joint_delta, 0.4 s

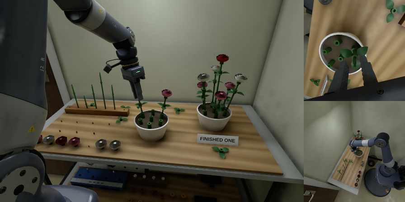R joints 19 37 79 -12 68 45, 495 -192 173, -12 -17 -98, 85 50 -19, 25. Torso joints 523. Base. Camera -108 -255 477, 88 1 -48, -1 -100 -4

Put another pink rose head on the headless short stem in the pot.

R457443523517540554529 B500500500
